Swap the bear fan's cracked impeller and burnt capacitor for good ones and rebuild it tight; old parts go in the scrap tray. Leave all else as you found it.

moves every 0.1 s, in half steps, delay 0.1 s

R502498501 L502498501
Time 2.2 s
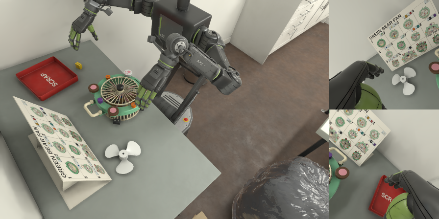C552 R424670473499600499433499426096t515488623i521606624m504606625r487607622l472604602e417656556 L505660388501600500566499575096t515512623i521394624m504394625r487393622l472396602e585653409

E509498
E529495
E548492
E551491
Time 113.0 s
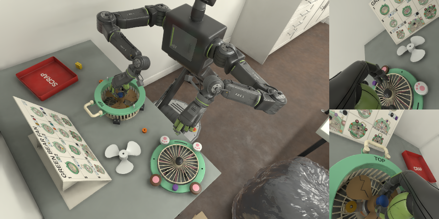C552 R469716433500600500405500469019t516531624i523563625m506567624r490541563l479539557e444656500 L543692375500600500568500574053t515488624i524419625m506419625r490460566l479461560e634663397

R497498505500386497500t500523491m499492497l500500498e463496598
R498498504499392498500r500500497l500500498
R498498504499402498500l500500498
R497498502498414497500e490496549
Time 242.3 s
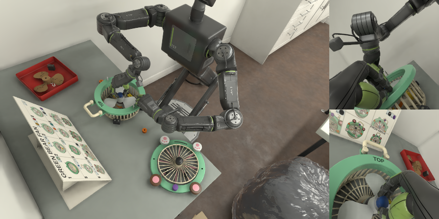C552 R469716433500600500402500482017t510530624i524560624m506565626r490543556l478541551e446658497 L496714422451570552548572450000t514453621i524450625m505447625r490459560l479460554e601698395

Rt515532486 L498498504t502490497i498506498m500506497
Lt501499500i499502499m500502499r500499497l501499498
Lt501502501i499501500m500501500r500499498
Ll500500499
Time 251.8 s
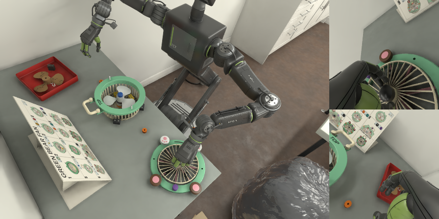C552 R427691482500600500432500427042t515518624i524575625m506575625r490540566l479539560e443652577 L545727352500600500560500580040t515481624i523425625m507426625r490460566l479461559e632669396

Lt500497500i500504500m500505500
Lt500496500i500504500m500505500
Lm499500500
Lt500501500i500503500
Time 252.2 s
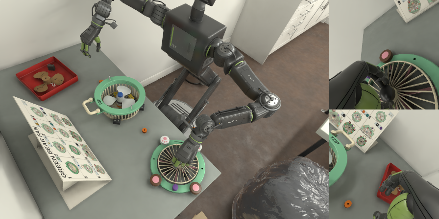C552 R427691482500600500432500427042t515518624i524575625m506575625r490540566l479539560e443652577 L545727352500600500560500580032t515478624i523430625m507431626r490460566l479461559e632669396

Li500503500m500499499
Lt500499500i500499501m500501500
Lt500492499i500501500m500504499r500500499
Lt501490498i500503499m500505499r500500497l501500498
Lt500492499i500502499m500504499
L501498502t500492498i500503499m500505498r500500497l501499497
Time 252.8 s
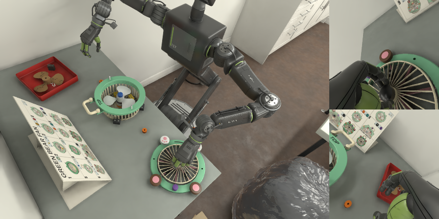C552 R427691482500600500432500427042t515518624i524575625m506575625r490540566l479539560e443652577 L545727352500600500560500580030t515477624i524432625m506431625r490460565l479461559e632669396

Lt500491498i499504499m500506498r500500497
Lt501489498i499505499m500507498r500500497l501500497
Lr500500497l500500498
L503496500t501488498r500500497l500500498
Ll500499498
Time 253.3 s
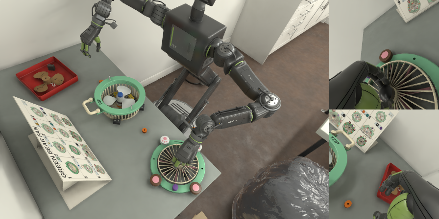C552 R427691482500600500432500427042t515518624i524575625m506575625r490540566l479539560e443652577 L545727352500600500560500580029t515476624i524433625m506432625r490460560l479461554e632669396

Lr500499498l500499498
Lm500507498
L501490502t501487497i499505499r499499498l500499499
L500478503r499499499l500499499
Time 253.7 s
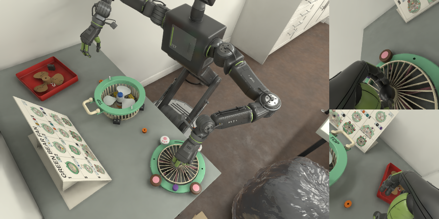C552 R427691482500600500432500427042t515518624i524575625m506575625r490540566l479539560e443652577 L545727352500600500560500580029t515476624i524433625m506431625r491459558l479460552e632669396

L495464507t501486497i499506499m500508497
L490454513498504501500t501485496i499507498m500509497r500498499l500499499
L482446522500506500500
L472444532500508500500
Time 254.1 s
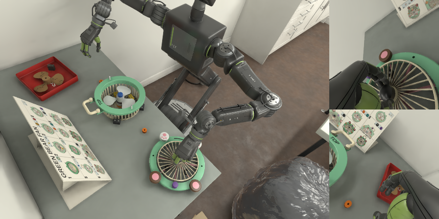C552 R427691482500600500432500427042t515518624i524575625m506575625r490540566l479539560e443652577 L544720353500600500561500579029t516476624i523433625m506431625r490457556l478458551e632668396

L461444544500512500500
L454442552500514500500
L449436558500516500500
L448432562500518500500
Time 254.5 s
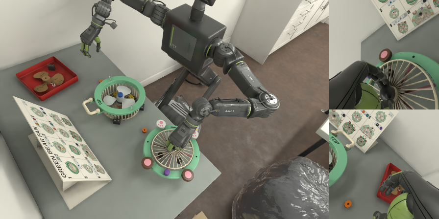C552 R427691482500600500432500427042t515518624i524575625m506575625r490540566l479539560e443652577 L535708363500600500568500573028t516476624i523433625m506432625r490457556l478458551e628667394

L446430564500518500500
L444430565500518500500
L444436565500518500500e443476479
Re501494502 L443446566500518500500
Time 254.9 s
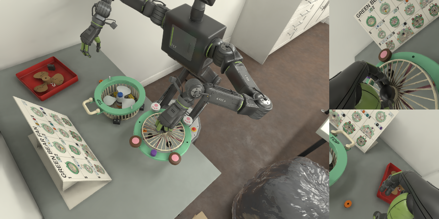C552 R427691482500600500432500427042t515518624i524575625m506575625r490540566l479539560e443652577 L522694376500600500577500564028t516476624i523433625m506432625r490457556l478458551e617665389

L440464569500518500500
L435480575501520502500
L433492579500520500500
L431494581500522500500
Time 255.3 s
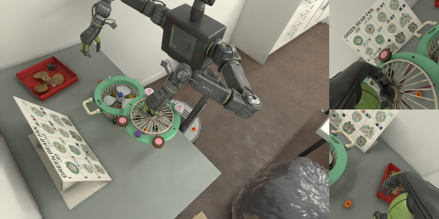C552 R427691482500600500432500427042t515518624i524575625m506575625r490540566l479539560e443651577 L509688392500600500586500552028t516476624i523433625m506432625r490457556l478458551e603661386

L430496582501522502500
L430496579501522502500t499485497i500506499
L430496579500522500500
L432496578498522501500e417490515
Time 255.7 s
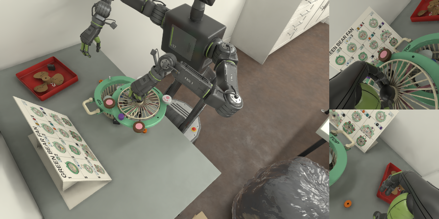C552 R427691482500600500432500427042t515518624i524575625m506575625r490540566l479539560e443651577 L492688409501600500593499537028t516476624i524433625m506432625r490457556l478458551e584661386

L436496574500520503500
L443496569501518502500
L449496561501516502500
L457496552500514503500
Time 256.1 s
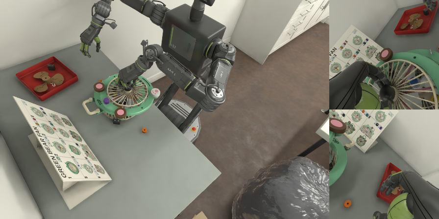C552 R427691482500600500432500427042t515518624i524575625m506575625r490540566l479539560e444652577 L478688425501600500597499523028t515476624i524433625m506432625r490457556l478458551e566659390

L465500543500512503500t502484496i499505499
L473508534500510500500
L482512525500508500500
L488510517
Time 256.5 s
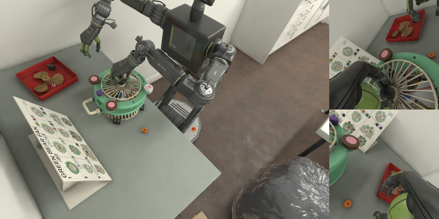C552 R427691482500600500432500427042t515518624i524575625m506575625r490540566l479539560e443651577 L470690433501600500599499514028t515476624i524433625m506431626r490457556l478458551e556660394

L495506509501502502500
hold
hold
hold
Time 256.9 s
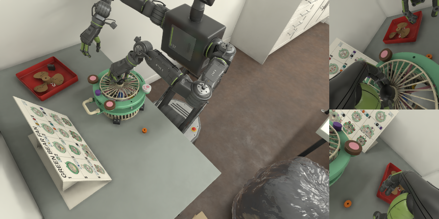C552 R427691482500600500432500427042t515518624i524575625m506575625r490540566l479539560e443651577 L468692435500600500599500512028t516476624i524433625m506431626r490457556l478458551e554661396

hold
hold
L504494499
hold
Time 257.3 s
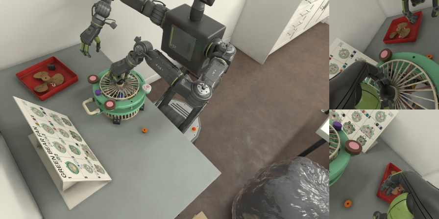C552 R427691482500600500432500427042t515518624i524575625m506575625r490540566l479539560e443651577 L468692435500600500599500513028t516476624i524433625m506431626r490457556l478458551e554661396

hold
hold
hold
hold
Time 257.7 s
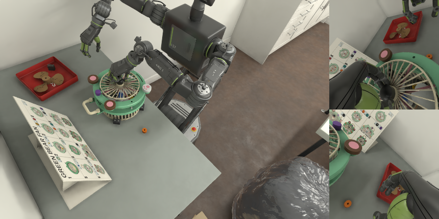C552 R427691482500600500432500427042t515518624i524575625m506575625r490540566l479539560e443651577 L469691435500600500599500513028t516476624i524433625m506431626r490457556l478458551e555661395

L502500499497500500500
L502502499
L500504500496500498500
L501506502
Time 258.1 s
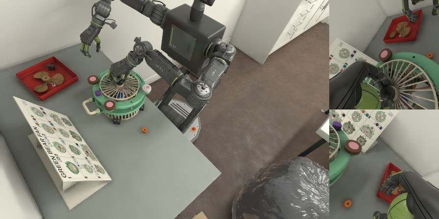C552 R427691482500600500432500427042t515518624i524575625m506575625r490540566l479539560e443651577 L468692435501600499599500513028t516476624i524433625m506431626r490457556l478458551e554661396

L501504502498498497500
L503502500498498497500
L502500499
hold
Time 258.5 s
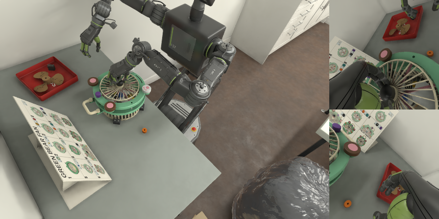C552 R427691482500600500432500427042t515518624i524575625m506575625r490540566l479539560e443651577 L468694435503600497599497514028t516476624i524433625m506431626r490457556l478458551e553661396

L503496500
hold
hold
hold
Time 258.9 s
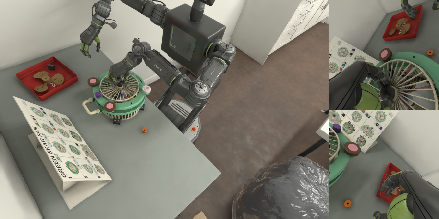C552 R427691482500600500432500427042t515518624i524575625m506575625r490540566l479539560e443651577 L468694434503600497599497514028t516476624i524433625m506431626r490457556l478458551e553661396

L506494501
L506494501498502501500
L504498499
L503502500500500500500
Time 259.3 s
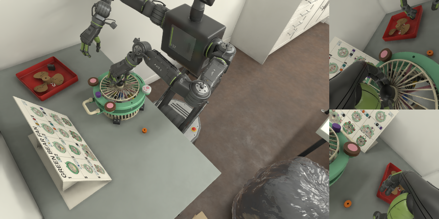C552 R427691482500600500432500427042t515518624i524575625m506575625r490540566l479539560e443651577 L468694435503600496599498513028t516476624i524433625m506431626r490457556l478458551e553661396

L503504500t501485496m499510496e500498500
L503504500e500498500
hold
hold
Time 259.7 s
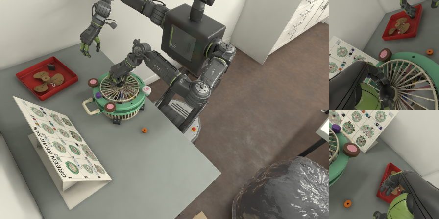C552 R427691482500600500432500427042t515518624i524575625m506575625r490540566l479539560e443651577 L468696434503600497599498513028t516476624i524433625m506432625r490457556l478458551e553661396

L503496500
hold
L503498500
L503504500500502500500
L503510500500506500500
L503516500500508500500
